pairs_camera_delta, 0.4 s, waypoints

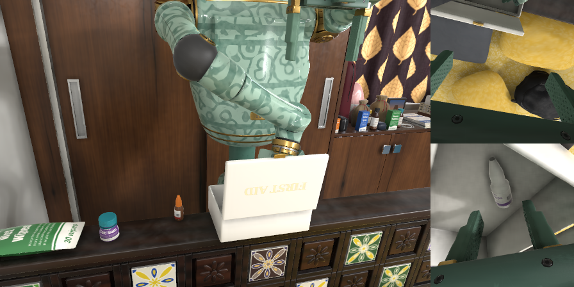R 139 143 687, -26 97 -5, 85 20 -49, 47. L 189 -158 491, -2 93 36, 97 -6 22, 110. Camera 427, 2 -93 -36

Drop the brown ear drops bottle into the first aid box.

R: position x=-129 y=-74 z=-50 rotation rx=+19.3 ry=+4.6 rz=-10.6 | L: position x=+0 y=+0 z=+0
